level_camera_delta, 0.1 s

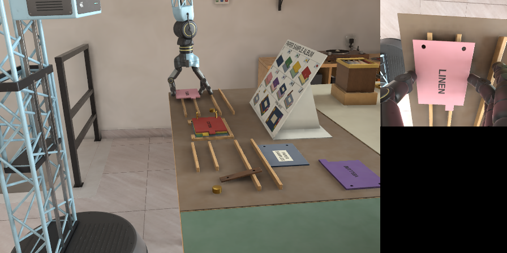R -25 418 1648, 0 100 0, 100 0 8, 100, tips 0 -66 176, 30 101 174, 0 58 178, -30 102 173. Camera 448, -1 34 94, 100 3 0

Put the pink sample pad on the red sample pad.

R500492499500500500485t500517500i500497501m500476498r500500500
